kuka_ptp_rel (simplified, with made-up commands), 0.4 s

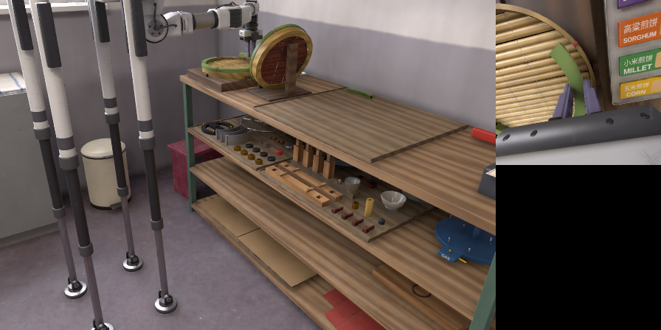R joints 5 91 -90 48 -89 90 -44, 889 226 933, 0 1 -100, 100 -5 0, 19. Torso joints 663. Base. Camera -461 -1449 1365, 56 70 -44, 78 -62 2

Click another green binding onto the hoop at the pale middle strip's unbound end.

PTP_REL {A1 -4.21, A2 -0.66, A3 -0.32, A4 -10.46, A5 -0.20, A6 -0.55, A7 -5.84}
GRIP(9.5)
